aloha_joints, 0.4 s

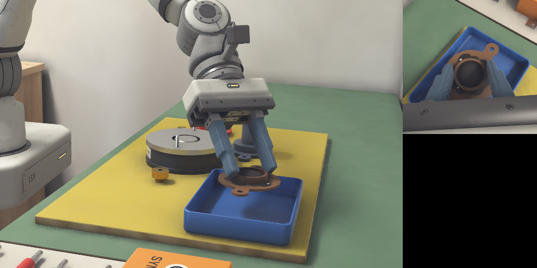R joints 28 29 98 -62 22 -101, 636 -386 82, 41 -59 -70, -81 -59 2, 45. Torso joints 382. Camera 694 -1129 325, -16 95 -27, 98 18 4
[0.485, 0.515, 1.705, -1.085, 0.381, -1.768, 0.41, 0.382]

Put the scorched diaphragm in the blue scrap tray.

[0.481, 0.529, 1.718, -1.129, 0.369, -1.712, 0.37, 0.382]
